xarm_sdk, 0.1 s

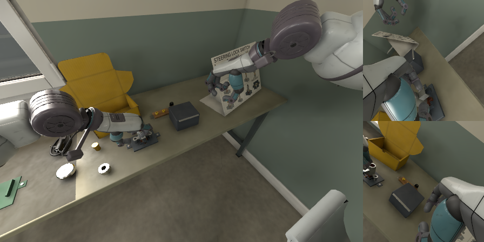R 542 -349 202, 1 0 -100, 97 25 1, 13, tips 24 35 133, 26 82 135, 9 54 92. L 604 -19 77, 21 -7 -97, -4 100 -8, 18, tips 24 -31 133, 25 -85 135, 9 -55 93. Base. Camera 249 -38 484, 63 -32 -71, -46 -89 0
right.set_servo_cartesian([541.5, -348.6, 201.6, 179.6, -0.1, 104.6])
right.set_gripper_position(91)
right.move_thumb(24.2, 34.9, 133.2)
right.move_index(25.7, 81.7, 135.4)
right.move_middle(8.8, 54.3, 92.4)
left.set_servo_cartesian([603.7, -19.0, 77.2, -175.3, 12.2, -176.8])
left.set_gripper_position(130)
left.move_thumb(24.2, -31.4, 132.9)
left.move_index(25.4, -85.1, 134.9)
left.move_middle(8.9, -54.7, 93.1)
base.move(0.0, 0.0, 0.0)

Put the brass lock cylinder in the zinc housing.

right.set_servo_cartesian([541.6, -347.8, 202.0, 179.7, 0.0, 104.6])
right.move_thumb(24.3, 34.2, 133.1)
right.move_index(25.5, 82.1, 135.0)
right.move_middle(8.8, 54.2, 91.9)
left.set_servo_cartesian([623.1, 33.7, 82.3, -176.1, 8.8, -177.9])
left.set_gripper_position(131)
left.move_thumb(24.2, -30.9, 133.0)
left.move_index(25.3, -85.2, 134.8)
left.move_middle(8.9, -54.7, 93.2)
